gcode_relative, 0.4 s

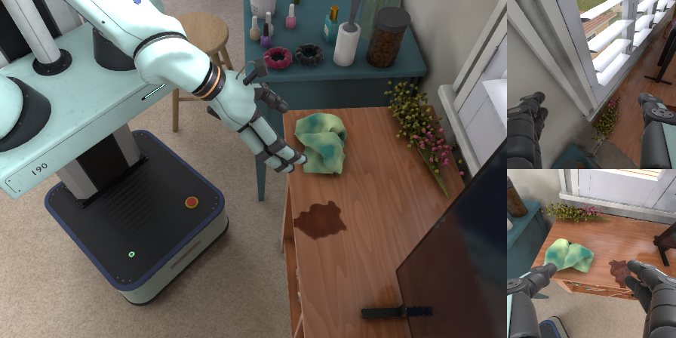R 534 187 911, 49 50 -72, 75 -65 6, 120, tips 0 -72 176, 15 71 178, -15 71 178. L 577 511 1156, 83 7 -56, -4 -98 -19, 152, tips 0 92 177, 15 -91 178, -15 -91 178. Camera 821 -190 1484, -40 39 -83, 73 68 -2

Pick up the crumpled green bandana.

T1 G91 G1 X-8.7 Y70.6 Z-24.5 A0.2 B3.6 C-1.5 S120.2
